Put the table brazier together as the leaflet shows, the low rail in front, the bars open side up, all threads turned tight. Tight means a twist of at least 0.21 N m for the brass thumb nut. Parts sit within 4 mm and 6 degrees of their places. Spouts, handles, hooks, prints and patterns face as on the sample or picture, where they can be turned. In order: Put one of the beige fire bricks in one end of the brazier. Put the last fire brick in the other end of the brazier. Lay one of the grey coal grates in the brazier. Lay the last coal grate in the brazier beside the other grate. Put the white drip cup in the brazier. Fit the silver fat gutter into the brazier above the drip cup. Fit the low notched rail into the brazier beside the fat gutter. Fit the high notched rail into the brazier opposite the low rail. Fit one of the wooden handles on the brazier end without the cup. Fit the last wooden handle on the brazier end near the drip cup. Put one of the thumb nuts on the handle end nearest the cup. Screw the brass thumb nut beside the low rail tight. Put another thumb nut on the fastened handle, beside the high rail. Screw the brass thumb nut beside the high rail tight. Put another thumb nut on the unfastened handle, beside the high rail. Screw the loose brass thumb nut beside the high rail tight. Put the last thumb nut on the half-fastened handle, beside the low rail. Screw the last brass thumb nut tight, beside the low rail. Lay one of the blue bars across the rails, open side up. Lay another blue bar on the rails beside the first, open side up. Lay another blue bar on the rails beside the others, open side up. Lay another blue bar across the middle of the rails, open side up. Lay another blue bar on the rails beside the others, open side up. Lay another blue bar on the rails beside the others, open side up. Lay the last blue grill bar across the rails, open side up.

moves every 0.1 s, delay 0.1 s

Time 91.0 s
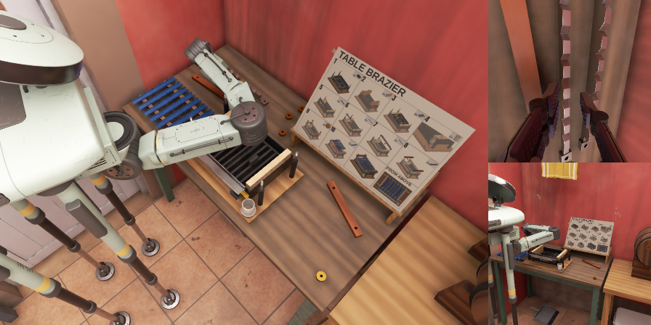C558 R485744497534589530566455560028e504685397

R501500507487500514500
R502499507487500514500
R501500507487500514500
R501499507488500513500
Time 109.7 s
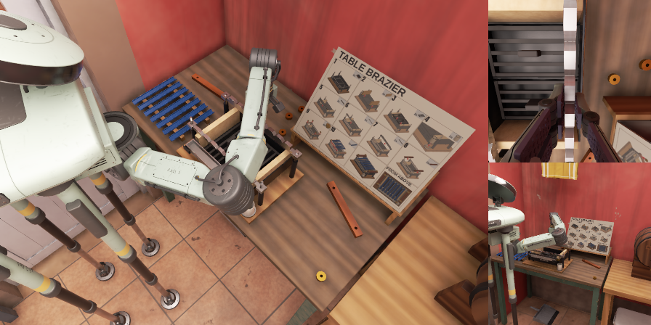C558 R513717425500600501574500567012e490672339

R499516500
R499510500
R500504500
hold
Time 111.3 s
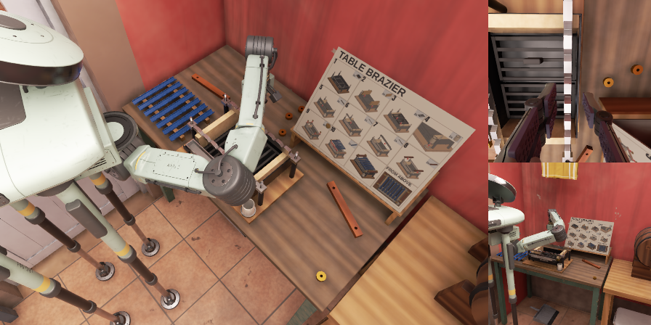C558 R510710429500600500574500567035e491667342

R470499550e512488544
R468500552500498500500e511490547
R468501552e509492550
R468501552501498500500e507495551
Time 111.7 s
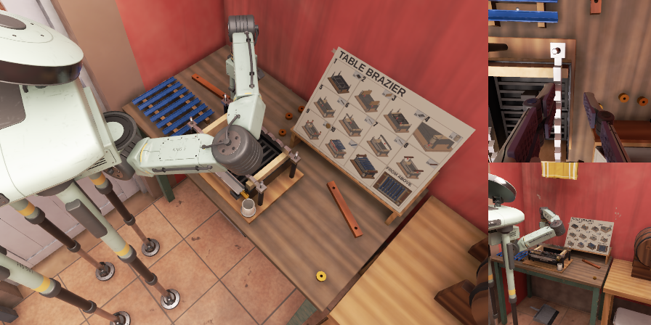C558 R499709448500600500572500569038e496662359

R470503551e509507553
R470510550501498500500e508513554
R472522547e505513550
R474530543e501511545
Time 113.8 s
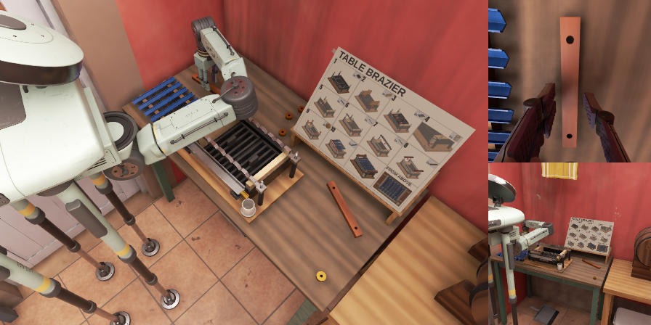C558 R467748502500600500568500573038e497681417

R500509500
R500505500
hold
R500500500
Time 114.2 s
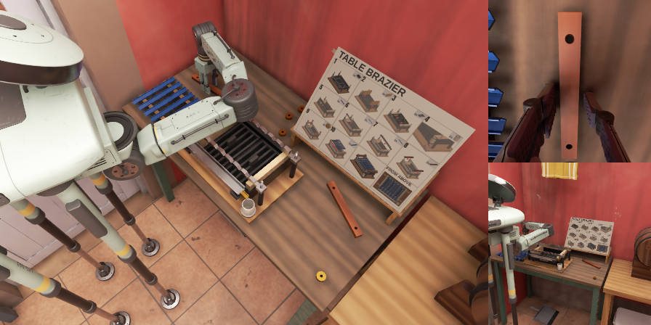C558 R467752502500600500568500573038e498683417

R500500500500500500477
hold
hold
hold
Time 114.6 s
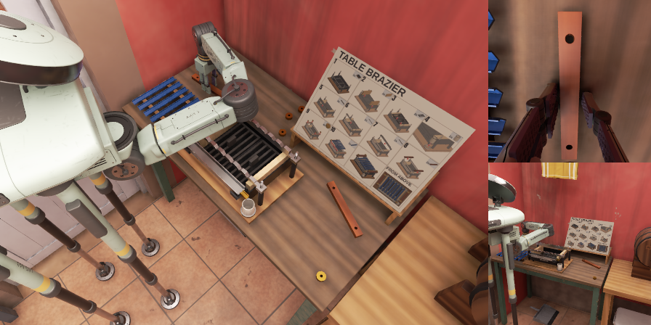C558 R467752502500600500568500573029e498683417

hold
hold
hold
hold
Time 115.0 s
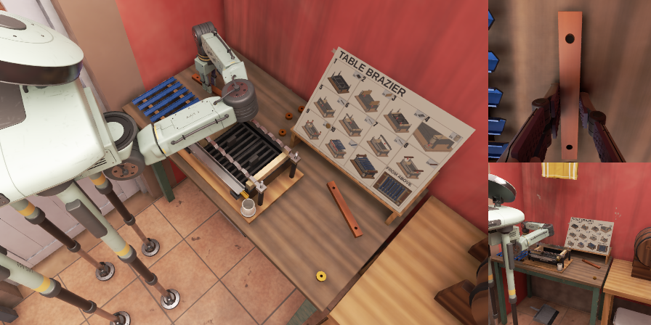C558 R467752502500600500568500573023e498683417

hold
hold
R500490500e498490500
R500479498500502500500
R501467492500507500500
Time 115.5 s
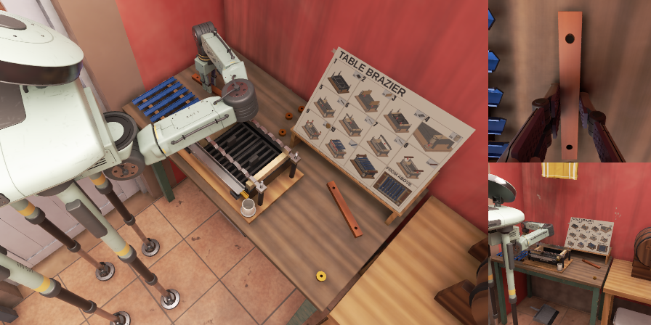C558 R467751502500600500568500573023e497682417

R501461485500512500500
R502458479500516500500e501475479
R502458476499519501500e500472476
R502459474499521501500e500476475
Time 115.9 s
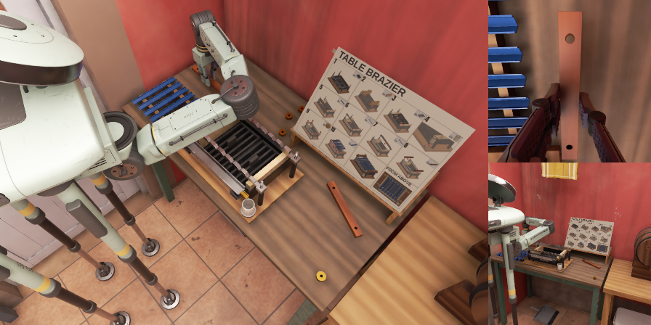C558 R468736497500600501578499562023e498674411

R502460474499521500500e503489477
R502464474499521500500e503492478
R502469474499521500500
R502477474500521500500
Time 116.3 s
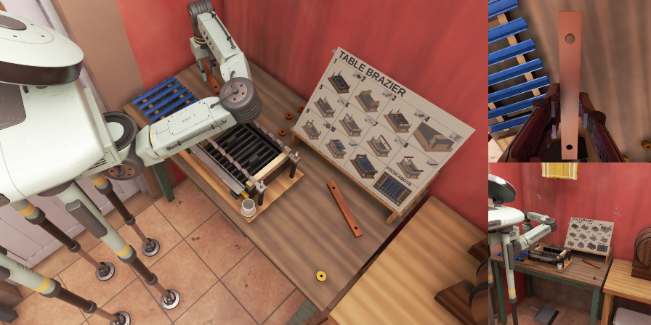C558 R468720486500600500593500537023e498667401

R501487475500520500500e503497477
R502492475499521501500e506507479
R502493474499521501500
R502492474500521500500
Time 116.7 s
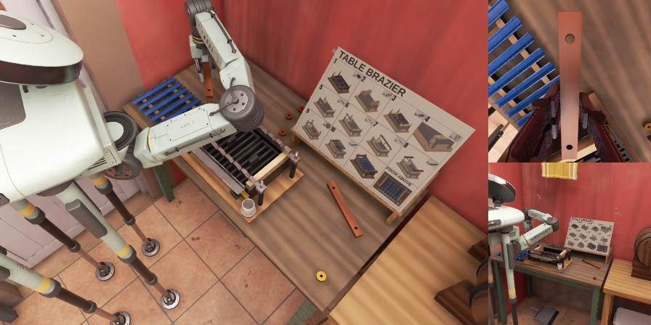C558 R469713476500600500600500508023e499665391

R502492474500521500500
R502492474499521500500
R502493475499520501500
R501493475499521500500e500501476
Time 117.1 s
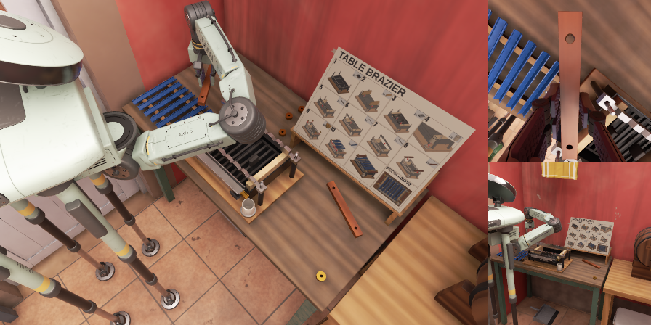C558 R469710466500600501598500482023e499662380

R502492475500521500500e500505477
R502492474500520500500
R502493475500520501500
R502493475499520500500
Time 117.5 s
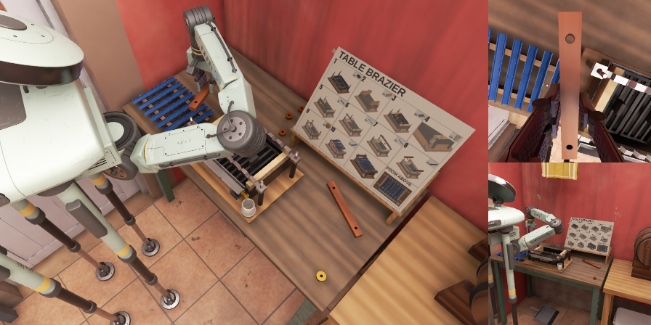C558 R470707454500600501587500451023e498663370

R501495477499519500500
R501500480499516500500
R501506485500512501500
R501512492
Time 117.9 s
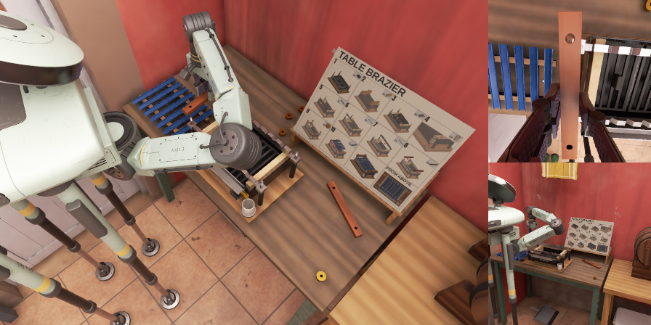C558 R470705445500600500571500430023e494660359

R500514498500502500500e500502496
R500510500
hold
hold
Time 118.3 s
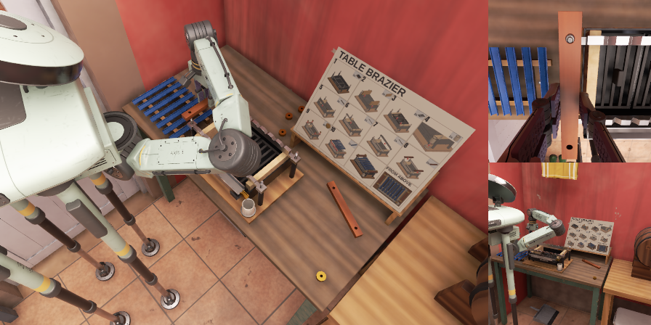C558 R471710443500600500567500426023e494661357

hold
R500500500
R500502500
R500503500
R500504500
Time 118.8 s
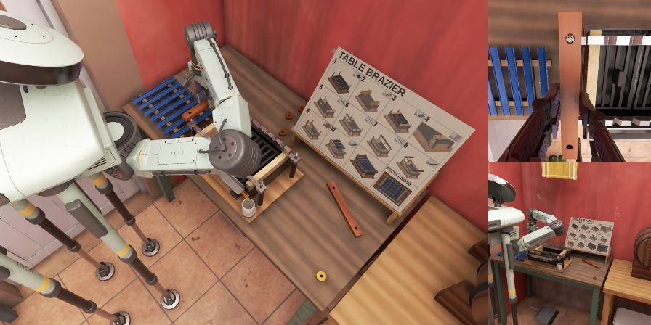C558 R471710443500600500567500426023e494661356

R500505500
R500506500
R500505500
R500505500
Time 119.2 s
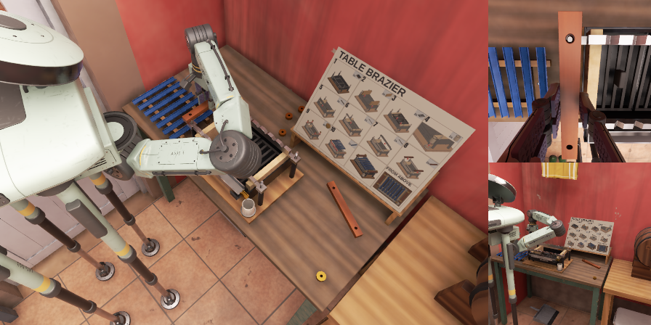C558 R471713443500600500567500426023e495662356

R500505500
R500505500
R500505500
R500505500
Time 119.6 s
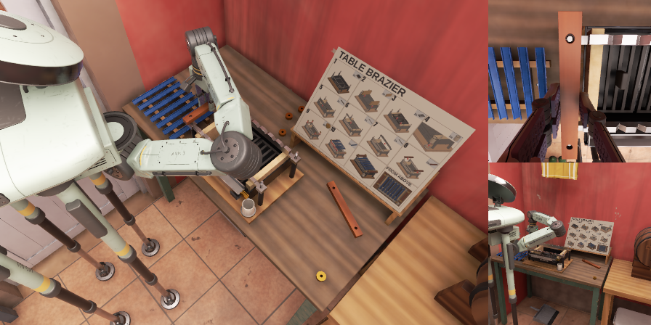C558 R471714443500600500567500426023e495663356

R500504500
R500503500
hold
hold
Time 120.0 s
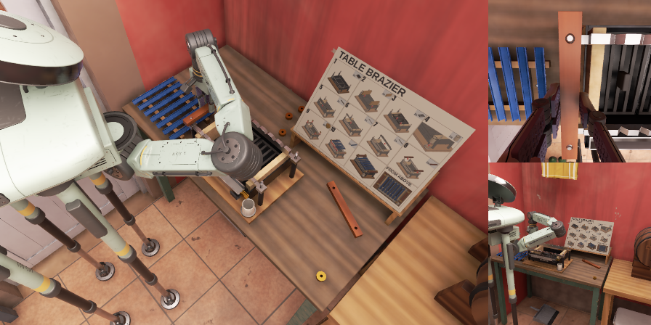C558 R471716443500600500567500426023e495664356

hold
R500503500
R500507500
R500509500
R499507500
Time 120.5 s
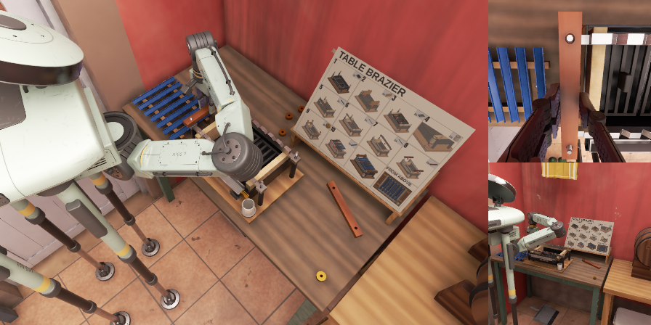C558 R471718443500600500567500426023e496665356

R499504500
R500501500
hold
hold
R500500500500500500510
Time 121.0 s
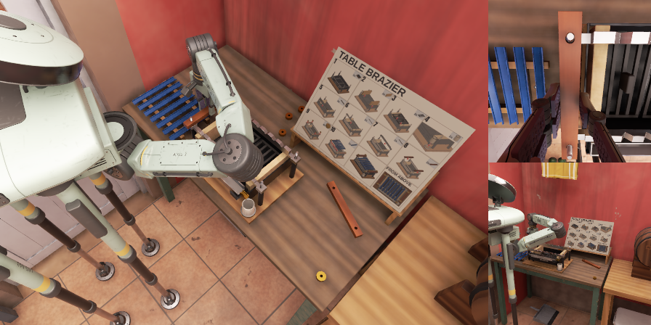C558 R470720443500600500567500426023e496666356

hold
hold
hold
hold
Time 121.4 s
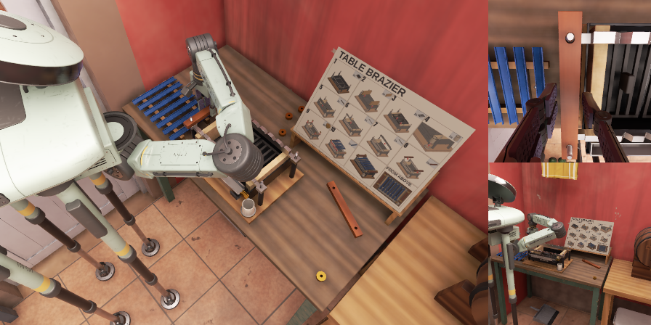C558 R470720443500600500567500426033e496666356

hold
R500494500
R500482500e496490500
R505474497500499500505
R512472491500497500500
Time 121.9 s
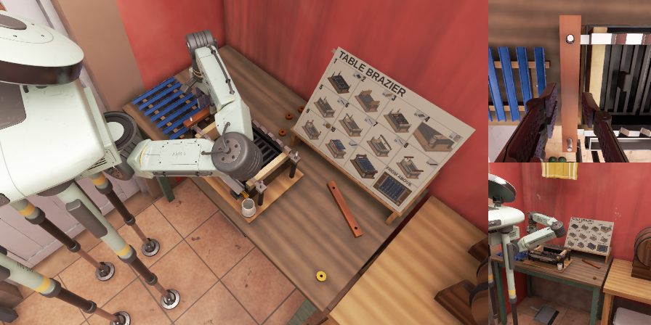C558 R471715443500600500567500426033e495664356

R523480483500493500500
R536489475499489500500
R544497469499487500500e496523469
R547501466500486500500e489515465
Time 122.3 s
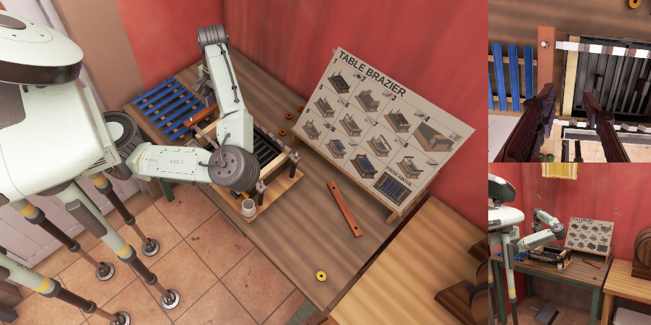C558 R481708435500600500575500434038e494666349

R548501465500486500500e485508465
R549501465499486500500e482498469
R548501466499486499500e484498476
R548501466500486499500e483495478
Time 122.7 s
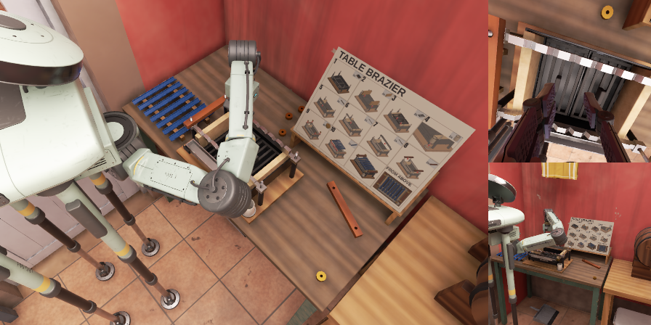C558 R501708421499600500587501450038e488671336

R547501466500486499500e485495482
R548501465500486499500e491502487
R549501465500485499500e496507491
R548501466500485499500e495499494
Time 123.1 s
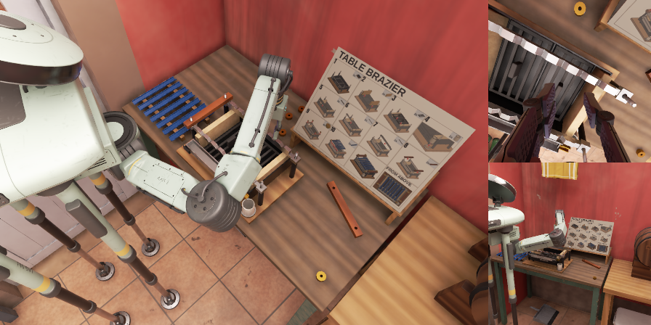C558 R520708406499600500595501469038e483670328

R547501466499486499500e496496497
R548500466499486499500
R548504467500486499500e506509503
R547509468500486499500e507510504
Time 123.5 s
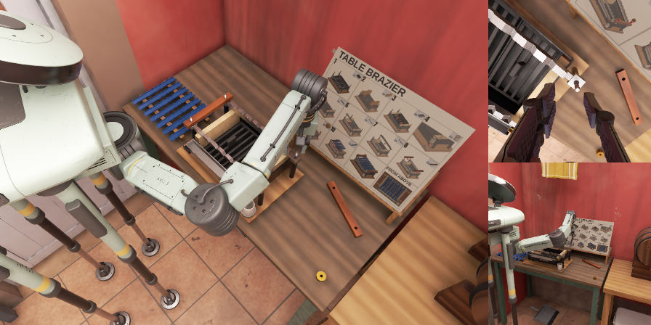C558 R539709392499600500599501488038e482671327

R546517468500486499500e508512505
R542525471500487499500e509516505
R540533473499488499500e510518506
R539535474499489499500e512518509
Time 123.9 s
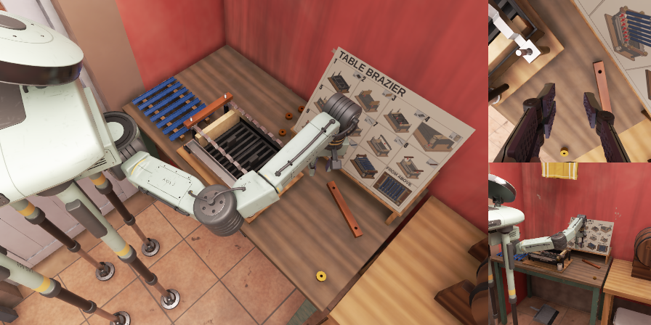C558 R557716379499600501600501507038e485676328

R539535474500489499500e512517511
R540536474500488499500
R537534476500489498500
R533534479499490498500
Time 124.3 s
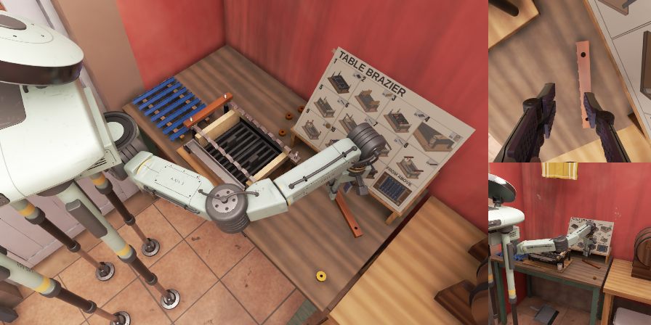C558 R573731367499600501597501523038e490684333

R523530485499493499500
R514525493
R506517498500498499500
R502508501
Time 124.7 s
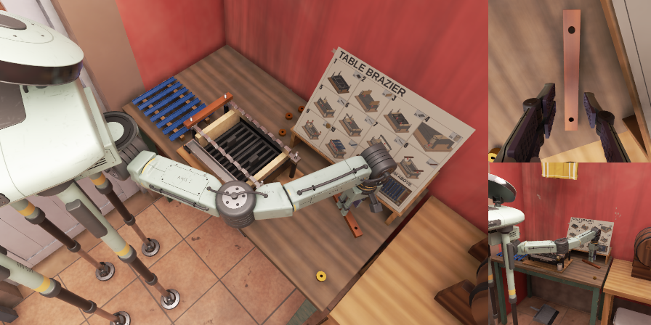C558 R581741361499600500595501531038e495690339

hold
R500500501
hold
R500505500
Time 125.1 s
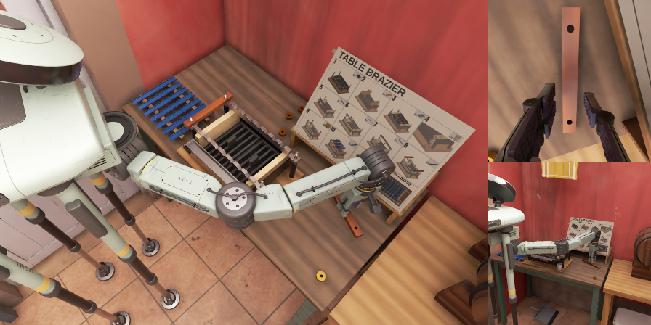C558 R581743362500600500595500532038e495691338

R500512501
R500518501
R500519501e499506498
R500515500
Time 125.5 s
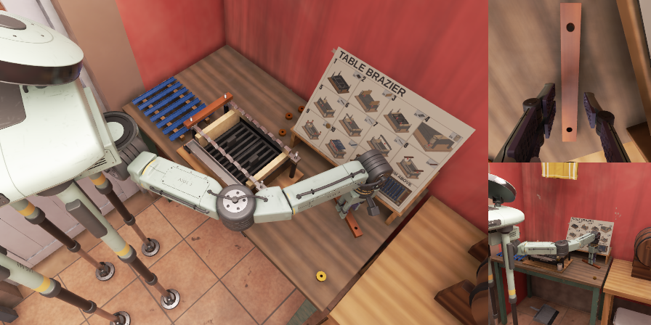C558 R581748362500600500595500532038e495694338

R500510500
R500507500
hold
R500501500
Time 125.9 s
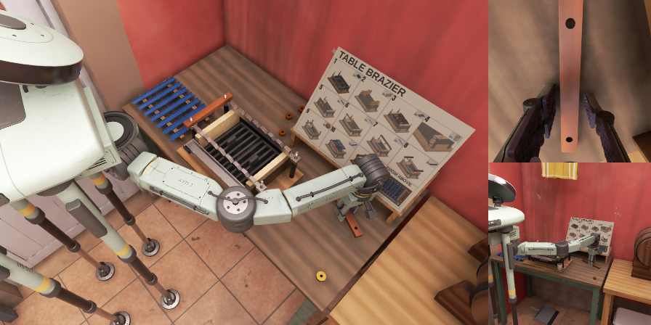C558 R581752362500600500595500532038e494695338

R500500500500501500477
hold
hold
hold
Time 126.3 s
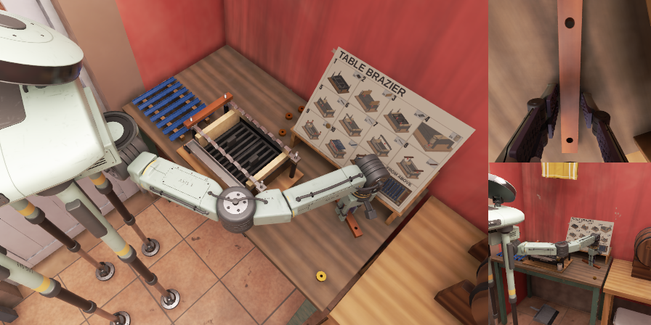C558 R581752362500600500595500531027e494696338

hold
hold
hold
hold
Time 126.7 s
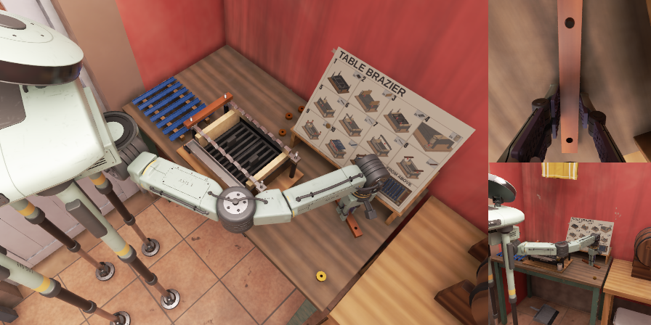C558 R581752362500600500595500531023e494696338

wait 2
R499490500
R497481499500501500500
R489472494500505500500
R478469490500510500500
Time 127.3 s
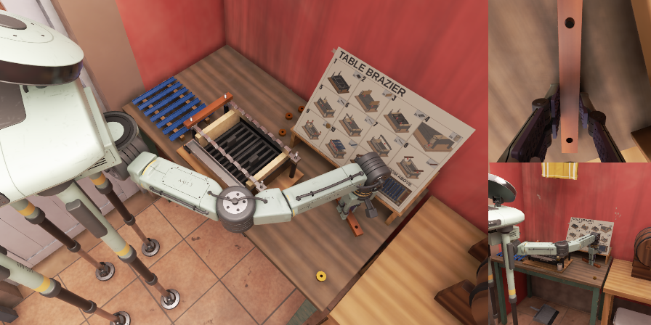C558 R581749362500600500595500530023e494694337

R468468488500515500500e478483468
R463470491500518500500e474483467
R461472497500520501500e474485471
R461471502501521501500e477487476
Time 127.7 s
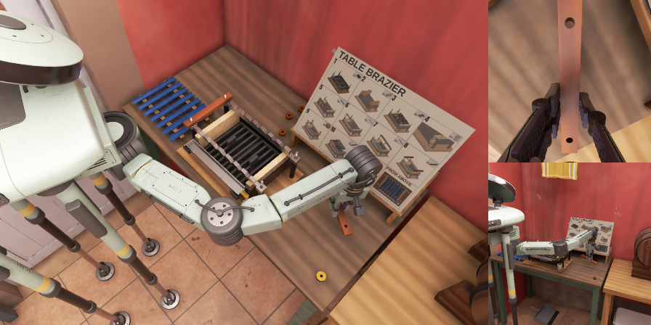C558 R570737358501600500599499512023e486688326

R463471508501521501500e482486483
R464471513501521501500e482483486
R465471517500520501500
R466471520500520501500
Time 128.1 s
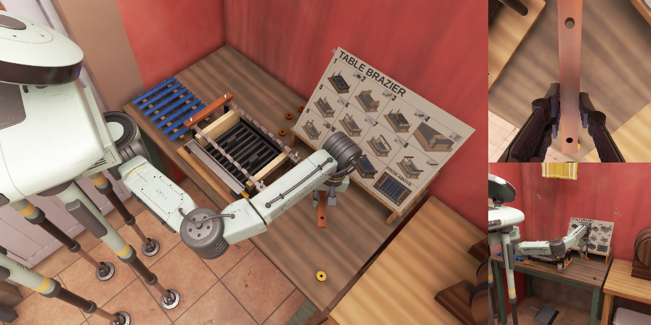C558 R556726360501600500599499487023e477682317

R467471522500520501500
R467472522501521501500e490480498
R467475522501520501500e490480499
R468478522501520501500e490481499
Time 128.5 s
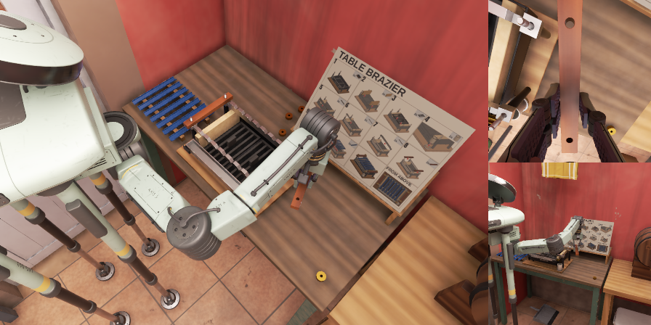C558 R542715368501600499591499459023e472674315

R469483520500520501500e490483499
R471488517500519501500e490486498
R476497512500515501500e491492496
R482504508501511500500e492497495
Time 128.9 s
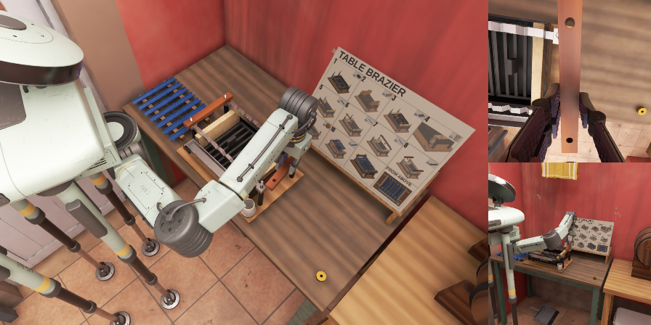C558 R528706377500600499575499433023e467667315

R490511504501506500500e495501496
R496513501e499506497
R500510500e501505499
hold
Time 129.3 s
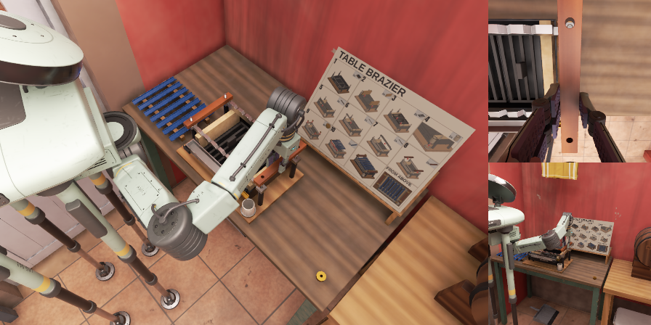C558 R523709379500600500567500426023e465667313

R500500500
hold
hold
hold
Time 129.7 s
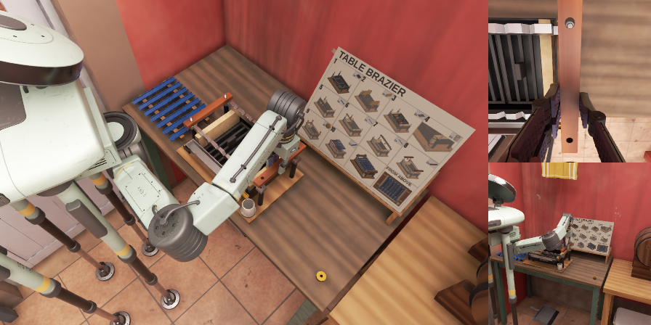C558 R523710379500600500568500426023e465668313

R500501500
R500502500
R500504500
R500505500
R500505500
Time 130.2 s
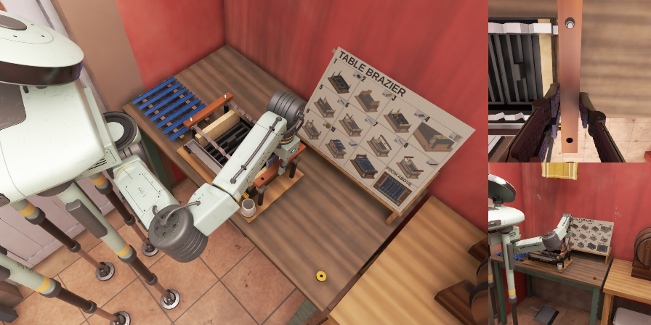C558 R523711379500600500568500426023e465668312

R500505500
R500505500
R500505500
R500505500
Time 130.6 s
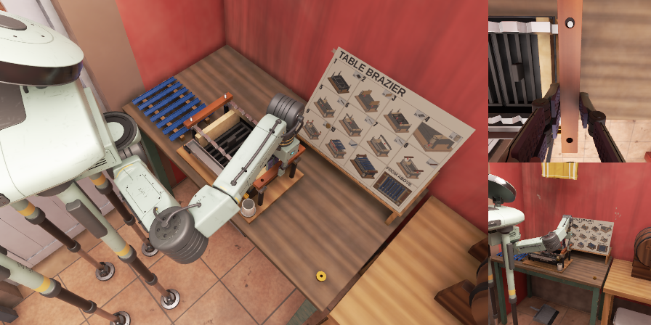C558 R523714379500600500568500426023e465670312

R500505500
R500505500
R500505500
R500504500
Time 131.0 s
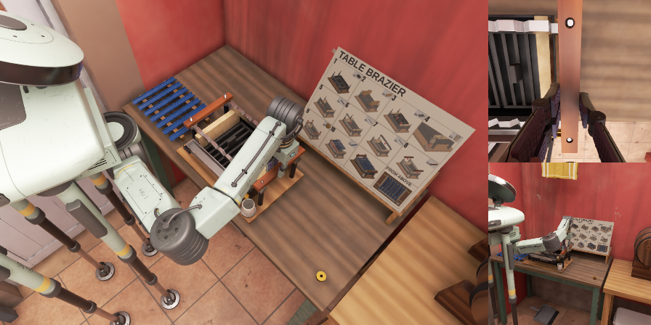C558 R523716379500600500568500426023e466671312

hold
hold
hold
R500504500
R500508500
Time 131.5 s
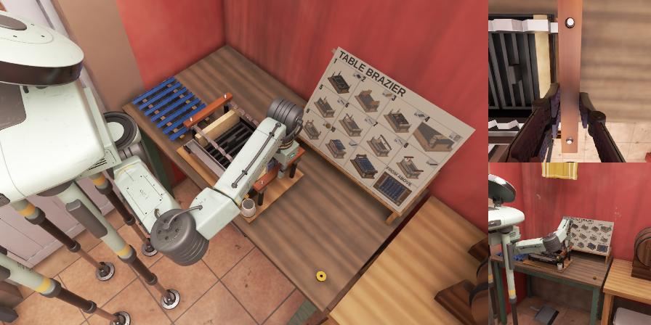C558 R523717379500600500568500426023e466671312

R500509500
R500506500
R500503500
hold
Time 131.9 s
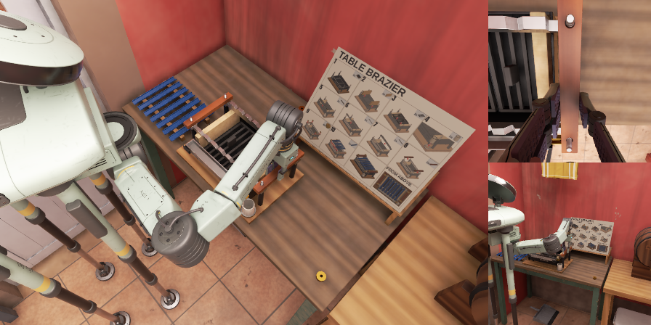C558 R523720379500600500568500426023e466673311

hold
R500501500500500500510
hold
hold
hold
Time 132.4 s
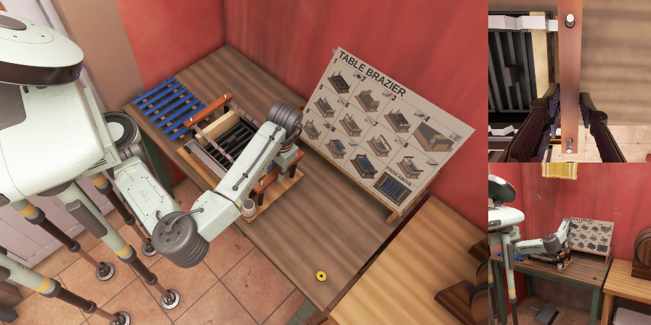C558 R523720379500600500568500426030e466673311

R500493500
R500482500e499489503
R502475497500499500509e498487503
R505474490500497500500e496488502
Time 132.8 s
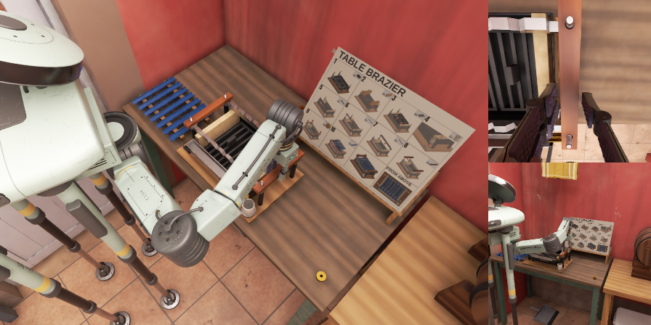C558 R523717379500600500568500426033e466672311

R510484479500494500500
R516496466500489500500
R520509456500486500500e493516489
R521517453500485500500e488508489
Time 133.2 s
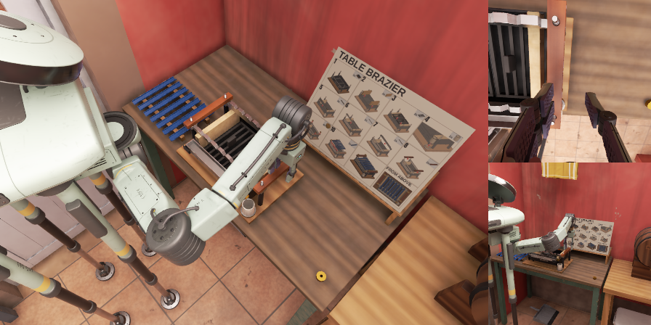C558 R526710374500600500572500431042e464671310

R522520452499484500500e487502491
R522521452499484500500e492507493
R522523451499484500500e496515493
R522524452500485499500e499517494
